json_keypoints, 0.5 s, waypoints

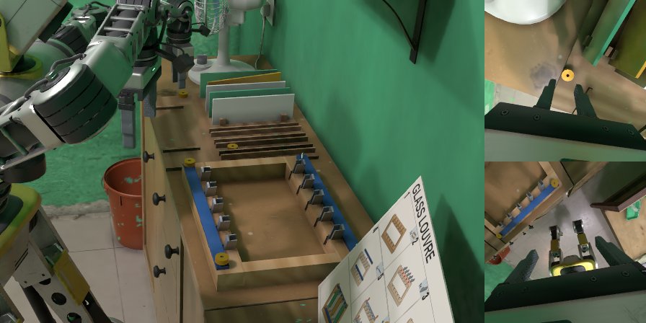R 278 -24 326, 0 0 -100, 0 -100 0, 110. L 147 751 60, 0 0 -100, 57 -82 0, 36. Base. Camera 638 -1161 941, -13 86 -50, 98 18 5
{"right": {"points": [277.9, -24.3, 446.0, 277.9, 40.7, 326.0, 277.9, -89.3, 326.0]}, "left": {"points": [146.9, 751.3, 180.2, 162.9, 727.9, 60.3, 130.9, 774.1, 60.1]}, "base": [0.0, 0.0, 0.000]}

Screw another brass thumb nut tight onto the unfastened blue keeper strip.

{"left": {"points": [156.2, 755.6, 167.9, 172.3, 732.0, 48.0, 140.0, 778.7, 47.9]}, "base": [-0.2, 0.0, 0.000]}
